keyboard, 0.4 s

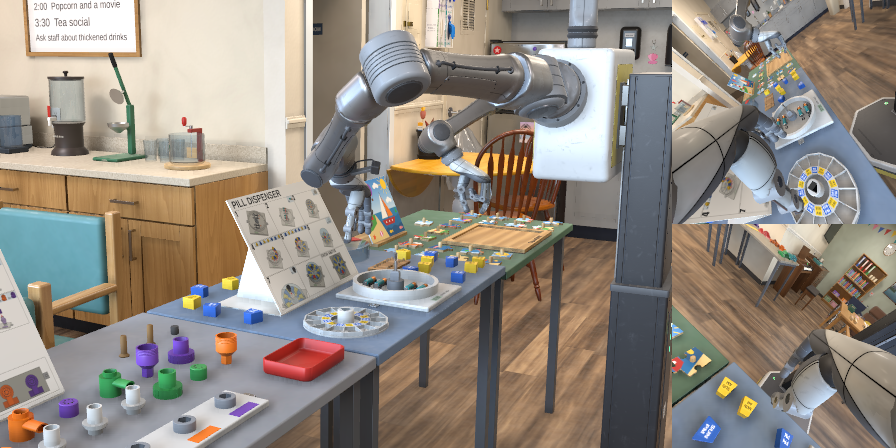R 393 417 2322, 0 100 0, 96 0 -29, 14, tips 15 29 134, 17 72 135, 7 47 80, -11 44 71. L 51 382 1822, 0 100 0, -32 0 -95, 91, tips 10 3 134, 25 -104 137, 6 -105 135, -11 -106 131. Base. Camera 600, 0 20 98, 100 0 0

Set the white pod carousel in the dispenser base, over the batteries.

R> x1 L> a11 f68 w5 k1 x29 thumb 2 -13 0 index 0 10 1 middle 0 14 0 ring 0 13 0
